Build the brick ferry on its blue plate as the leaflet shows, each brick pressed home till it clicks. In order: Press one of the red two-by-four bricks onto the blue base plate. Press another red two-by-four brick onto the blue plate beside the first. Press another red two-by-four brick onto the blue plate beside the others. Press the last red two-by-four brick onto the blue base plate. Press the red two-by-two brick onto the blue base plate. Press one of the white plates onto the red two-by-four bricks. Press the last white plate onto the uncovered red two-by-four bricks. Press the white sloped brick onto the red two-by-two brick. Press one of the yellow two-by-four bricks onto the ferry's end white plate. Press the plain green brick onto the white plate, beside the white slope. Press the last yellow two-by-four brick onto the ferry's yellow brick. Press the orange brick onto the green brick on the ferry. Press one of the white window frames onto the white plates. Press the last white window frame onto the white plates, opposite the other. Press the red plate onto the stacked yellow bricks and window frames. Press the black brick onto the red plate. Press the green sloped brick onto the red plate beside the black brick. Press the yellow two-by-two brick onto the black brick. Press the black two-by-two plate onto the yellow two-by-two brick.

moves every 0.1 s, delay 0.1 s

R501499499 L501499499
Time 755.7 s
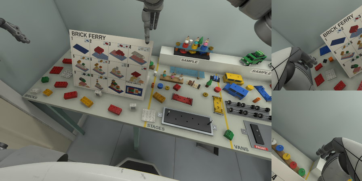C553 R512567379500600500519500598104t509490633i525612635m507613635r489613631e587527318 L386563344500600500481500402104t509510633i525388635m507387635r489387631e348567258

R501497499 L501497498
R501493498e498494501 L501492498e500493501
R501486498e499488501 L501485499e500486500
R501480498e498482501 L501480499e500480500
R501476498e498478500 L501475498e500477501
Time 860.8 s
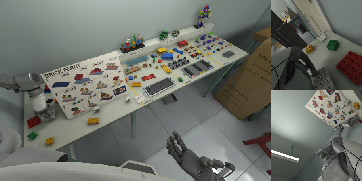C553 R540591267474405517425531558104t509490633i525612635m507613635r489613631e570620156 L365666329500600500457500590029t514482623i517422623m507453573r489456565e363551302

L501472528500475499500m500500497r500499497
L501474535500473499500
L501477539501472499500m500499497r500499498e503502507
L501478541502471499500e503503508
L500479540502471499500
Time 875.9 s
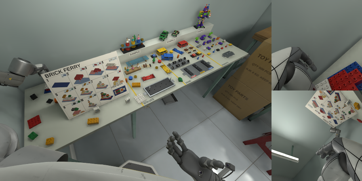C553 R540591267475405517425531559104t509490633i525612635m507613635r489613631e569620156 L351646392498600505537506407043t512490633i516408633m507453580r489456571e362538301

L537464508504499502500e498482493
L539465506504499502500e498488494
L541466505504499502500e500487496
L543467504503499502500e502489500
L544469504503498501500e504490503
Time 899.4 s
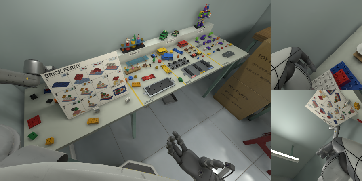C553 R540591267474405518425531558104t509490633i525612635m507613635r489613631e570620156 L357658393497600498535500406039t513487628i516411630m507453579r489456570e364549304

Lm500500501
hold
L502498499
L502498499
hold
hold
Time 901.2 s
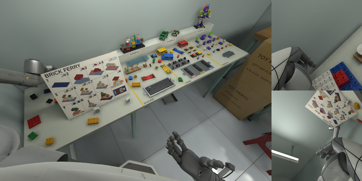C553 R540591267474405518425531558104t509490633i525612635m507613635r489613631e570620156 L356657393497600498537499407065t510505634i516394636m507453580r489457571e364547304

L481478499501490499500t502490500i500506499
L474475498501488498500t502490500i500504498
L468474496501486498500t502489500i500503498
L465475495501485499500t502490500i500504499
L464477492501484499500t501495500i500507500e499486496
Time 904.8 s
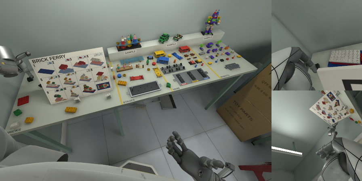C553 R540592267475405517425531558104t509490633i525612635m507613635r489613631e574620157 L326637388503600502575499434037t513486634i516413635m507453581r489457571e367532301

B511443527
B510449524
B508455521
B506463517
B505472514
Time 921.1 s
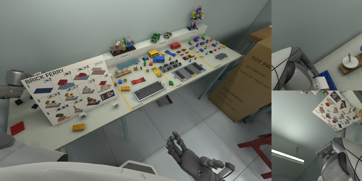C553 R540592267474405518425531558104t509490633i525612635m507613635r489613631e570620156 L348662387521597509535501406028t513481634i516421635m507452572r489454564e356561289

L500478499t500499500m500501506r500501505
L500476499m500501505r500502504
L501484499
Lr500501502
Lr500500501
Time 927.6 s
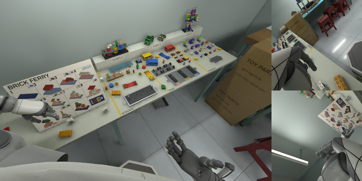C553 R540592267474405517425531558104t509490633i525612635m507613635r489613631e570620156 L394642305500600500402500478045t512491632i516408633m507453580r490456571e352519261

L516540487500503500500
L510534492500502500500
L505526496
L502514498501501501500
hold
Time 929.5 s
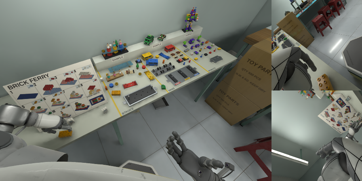C553 R540592267474405517425531558104t509490633i525612635m507613635r489613631e569620156 L399663302500600500402500482039t513488629i516411630m507453580r490456571e350534272

L501512499t501496496i500505495
L501508499t501497496i500504496
L501503500t500498498i500504498
Lt500498499i500504500
Lt500498500i500505500
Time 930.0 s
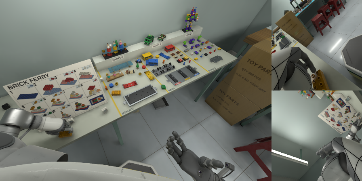C553 R540592267474405517425531558104t509490633i525612635m507613635r489613631e570620156 L399669301500600500402500482030t514482622i517418623m507453580r490456571e350540274

Lt501497500i501505500
L500500499t500499501i500502499
Lt500495500i501504498m500500498r500500498
Lt500494500i501506498m500500496r500500497
L501499500r500500497
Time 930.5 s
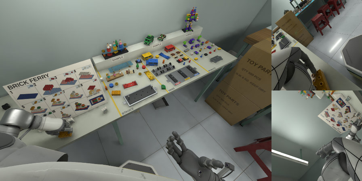C553 R540592267474405517425531558104t509490633i525612635m507613635r489613631e570620156 L399669301500600500402500482028t514482623i517421623m507453578r490456570e350540274

L501497500t501493499m500500497r500500497
L501489500t501493499m500500497r500500497
L500478499500499500500t501493499m500500497r500500497
L495466496500496500500t501493499m500500497r500500497
L488459493500492499500t501493499m500500497r500499497
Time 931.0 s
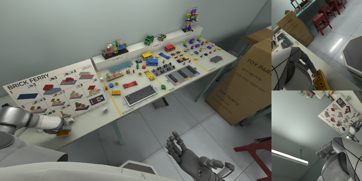C553 R540592267474405518425531558104t509490633i525612635m507613635r489613631e570620156 L398660301500600500402500479028t514481623i517421623m507453573r490456565e350532270

L477461490500489499500
L466466487500486499500t501494499m500500497r500499497
L457473488500484499500e506471470
L453480490500483500500e506478475
L450485494500482500500m500499498r499499499e505485483
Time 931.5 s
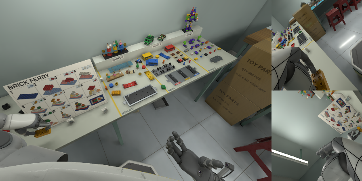C553 R540592267474405517425531559104t509490633i525612635m507613635r489613631e570620156 L379644296501600500411501454028t514482623i517421623m507453569r490455561e353514255

L449488498499481500500
L449491504500481500500
L449494509500480500500
L450496515500480501500
L453498520500479501500
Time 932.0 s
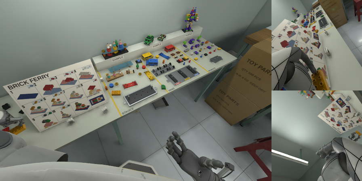C553 R540592267474405517425531558104t509490633i525612635m507613635r489613631e570620156 L353640298502600500431502428029t514482623i517421623m507452568r489454560e354511252

L456500525500479501500
L458501530500480501500
L461502535500480502500
L464502539500480502500
L468503542501481501500
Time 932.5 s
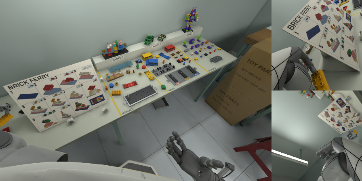C553 R540592267474405517425531558104t509490633i525612635m507613635r489613631e570620156 L327640315502600500467501406029t514482623i517421623m507452568r489454560e352519259

L472505544501482501500
L475506546500482502500
L478506548500483502500
L481507549500483502500
L483508550500483502500
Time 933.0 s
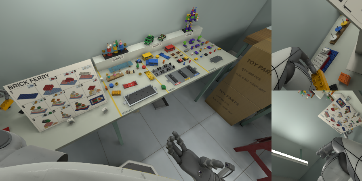C553 R540592267474405518425531558104t509490633i525612635m507613635r489613631e570620156 L314643337502600500496500400029t514481623i517421623m507452568r489454560e351528268

L485509551500484501500e506526535
L488511551500485501500
L492513549500485502500
L494517542500485502500
L497520529501489501500
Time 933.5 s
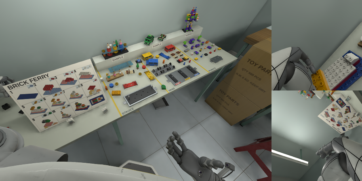C553 R540592267474405518425531558104t509490633i525612635m507613635r489613631e570620156 L307650363501600499525499403029t514481623i517421623m507452568r489454560e354542286

L499521515500493501500
L500513505500496501500
hold
L501499499
hold
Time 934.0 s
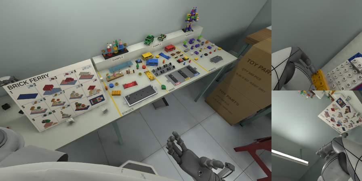C553 R540592267474405518425531558104t509490633i525612635m507613635r489613631e570620156 L306657369501600500535499406029t514481623i517421623m507452568r489454560e358552294

L502499499500500501500
L502500498501498501500
L502501496501496501500
L502503496
L502504497
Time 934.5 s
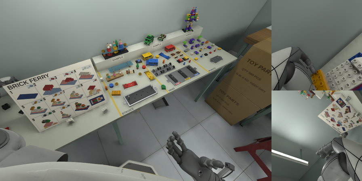C553 R540592267474405517425531558104t509490633i525612635m507613635r489613631e570620156 L306658369500600500538500407029t514481623i517421623m507452568r489454560e356552291

L501504499
L501503499
L501503499
L502503499
L502507499
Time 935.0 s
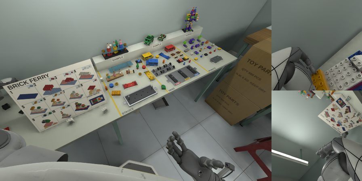C553 R540592267475405517425531558104t509490633i525612635m507613635r489613631e570620156 L306660369500600501538501407029t514482623i517421623m507452568r489454560e356555291

L501510498
L501513498
L501516499
L501520500
L501522500
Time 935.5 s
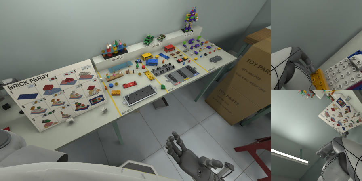C553 R540592267475405517425531559104t509490633i525612635m507613635r489613631e568620157 L305661370499600501538502408030t515482620i517420622m507452568r489454560e356557293

L501523500
hold
L501522500
hold
L501520500
L501511500
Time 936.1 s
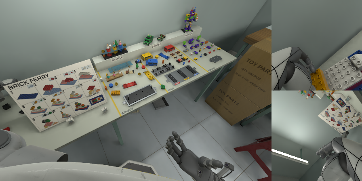C553 R540592267475405517425530559104t509490633i525612635m507613635r489613631e568620157 L304661370499600502538502408030t515481620i517420621m507452568r489454560e356557294

L501501500
L502500500
L502501499
L503501498
hold
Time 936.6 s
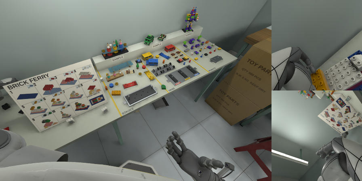C553 R540592267474405517425531558104t509490633i525612635m507613635r489613631e570620156 L306660368500600500538500407029t514481622i517421623m507452568r489454560e356555291

hold
L501502499
hold
L501503499
L500506499
L501510499
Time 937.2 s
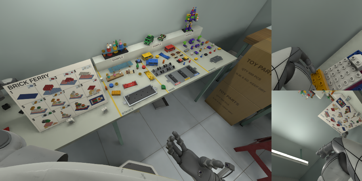C553 R540592267475405517425531558104t509490633i525612635m507613635r489613631e569620156 L306661369500600501538501407029t514481622i517421623m507452568r489454560e356555291

L501513499
L500516499
L500519499
L500521499
L500521499
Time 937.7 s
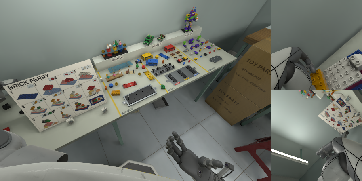C553 R540592267475405517425531559104t509490633i525612635m507613635r489613631e568620157 L305662369499600501538502408030t515482621i517420622m507452568r489454560e355558293

hold
hold
L501509500t500497501i500504500
L501499500t500499500i500501500
L501498500t500501500i500500499
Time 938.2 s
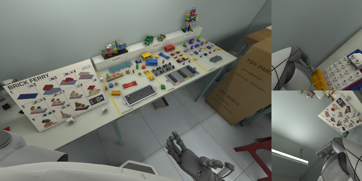C553 R540592267474405517425531558104t509490633i525612635m507613635r489613631e569620156 L306662368500600501538500407029t515481621i517420622m507452568r489454560e356556291

L501497500t500501500i500499500
Lt500501502i500498502
L501496499500500500500t500502502i500498503
L501491498t499505506i500495506m500500502r500501502
L501485499t499505506i500494506m500501506r500501505
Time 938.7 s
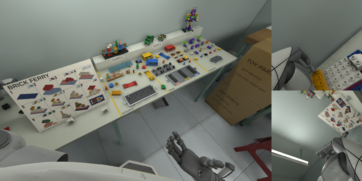C553 R540592267474405518425531558104t509490633i525612635m507613635r489613631e570620156 L306660368500600500538500407034t514485624i517417625m507452568r489454561e356554291

L501488498i500495504m500501509r500501506
Li500497502m500501508r500501506
Lt500499500m500500506r501501506
hold
Lt500500501m500499502
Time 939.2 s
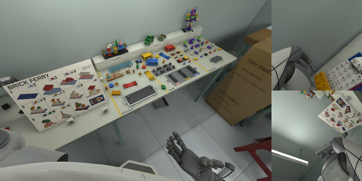C553 R540592267474405518425531558104t509490633i525612635m507613635r489613631e570620156 L306658368500600500538500407039t513487628i517411630m507453579r489456570e356552290

Lt500501500r500500501
hold
L502498498
hold
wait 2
L501488498500499501500t501496496i499504496
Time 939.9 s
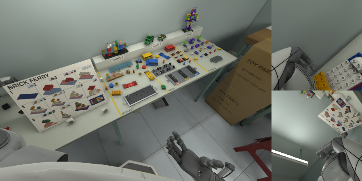C553 R540592267474405518425531558104t509490633i525612635m507613635r489613631e570620156 L307657368500600500538500407040t513488628i517411630m507453580r490456571e356551290

L501476497500497501500t502494495i500507494
L501465496501495501500i500505495
L502460495502494501500t501497497i501504497
L502462494501492501500i500504499
L502468496501490501500t500499499
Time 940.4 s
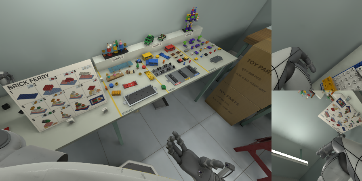C553 R540592267475405517425531558104t509490633i525612635m507613635r489613631e570620156 L306642367498600501545502411030t514482622i517418624m507453580r490456571e352539280

L502481498501493500500t500498500
Lt500496500
Lt500498501i500502500
Lt500495500i501507499m500500498r500500498
Lt500499500i500499500m500500501r500500501
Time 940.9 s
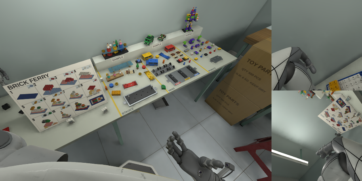C553 R540592267474405518425531558104t509490633i525612635m507613635r489613631e570620156 L306636367498600502553503415025t515479622i517422623m507453580r490456571e352536278

Li500498500r500500501 B499493507
B496480518
B493467530
B491456539
B490447547
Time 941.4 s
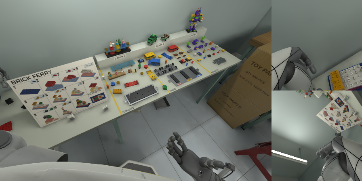C553 R542592266474405518425531558104t509490633i525612635m507613635r489613631e572620154 L308637366498600501552502415024t515477622i517422623m507453581r489456572e354535276

B489442552
B489441554
B490443553
B491447548
B492456540
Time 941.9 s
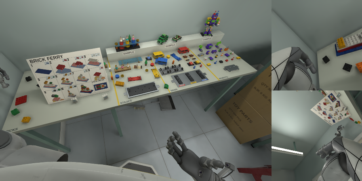C553 R540592267475405517425531559104t509490633i525612635m507613635r489613631e573620157 L306635367498600502552503415024t515478622i517422623m507453581r489456572e353536275

B493467531
B495480519
L498502501
hold
hold
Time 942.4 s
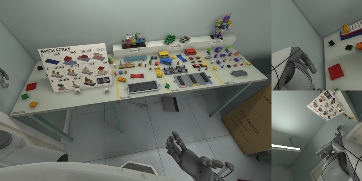C553 R540592267475405517425531558104t509490633i525612635m507613635r489613631e569620157 L306635367497600502552503415024t515478622i517422623m507453581r489456572e351536279

hold
hold
hold
hold
hold
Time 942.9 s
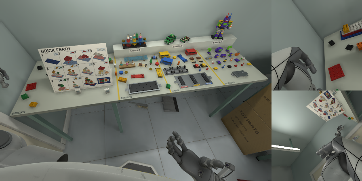C553 R540592267475405517425531558104t509490633i525612635m507613635r489613631e570620156 L306635367497600502552503415024t515478622i517422623m507453581r489456572e352536278

hold
hold
L499512498500493500500
L497526498499487499500
L496538498499488498500
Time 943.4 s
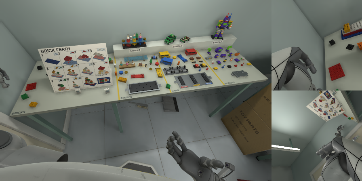C553 R540592267475405517425531558104t509490633i525612635m507613635r489613631e570620156 L306640366498600501558502419024t515478622i517422623m507453581r489456572e352541280

L496541499499491499500
L498538498500495500500
L500528499500497500500
L500514498
hold
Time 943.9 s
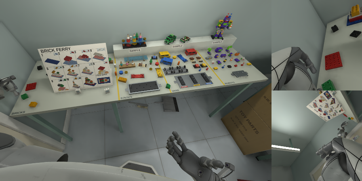C553 R540592267474405518425531558104t509490633i525612635m507613635r489613631e570620156 L305659366500600500568500426024t515478622i517422623m507453581r489456572e354555284

hold
hold
L501506499t500498500i500501500
L500514499t501495500i500505500
L500518499501501500500
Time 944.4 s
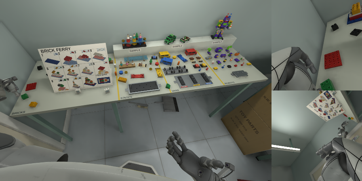C553 R540592267474405518425531558104t509490633i525612635m507613635r489613631e570620156 L304661366500600500568500427023t515477622i517422623m507453581r489456572e354558285

L501517499t501495500i501505500
L501515498t501495500i501505500
L501510499t501495500
L501504499t501495500i500504500
L501500499t501495500i500504500
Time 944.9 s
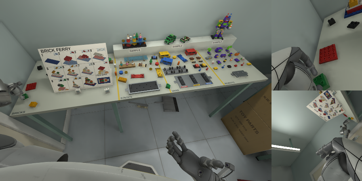C553 R540592267474405518425531558104t509490633i525612635m507613635r489613631e570620156 L304669366500600500567500426012t516469622i518430623m507453581r489456572e355565285

L501499499t501495500i500504500
Lt501495500i501504500
Lt500500501i500504500
Lt500498499i500501499m500500499
Lt500495498i500504498m500500497r500500498
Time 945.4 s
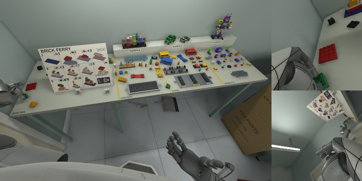C553 R540592267474405518425531558104t509490633i525612635m507613635r489613631e570620156 L304670366500600501567501426006t517465623i518434623m507453580r489456572e355566285

Lt501493497i501505497m500500496r500500497
L501497499t500496499i500503499r500500497
L501488499t500497499i500502499m500500497r500500497
L501477499m500500497r500500497
L502465496m500500497
L504457493500501499500r500499498
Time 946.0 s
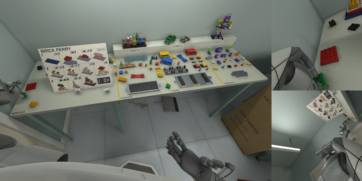C553 R540592267474405518425531558104t509490633i525612635m507613635r489613631e570620156 L304663366500600501567501426005t517464622i518433623m507453575r490456567e353557283

L508452488501503498500
L512451484502504497500
L516453481502505497500t500496499i500503499m500500499r500500499
L518456480501505496500i501504499m500500498r500499498
L520463482501505496500t501495498i501505498m500500497
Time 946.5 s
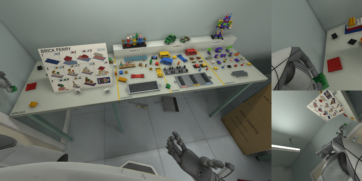C553 R540592267475405517425531559104t509490633i525612635m507613635r489613631e570620156 L310638360503600503562501422005t517464622i518433623m507453573r489455565e351532271

L520472485501505497500t500494498r500499497
L513485490m500499497
L505495495r499499498
L501500498500501499500t500495498
L501500498t500497499i500503499m500500501
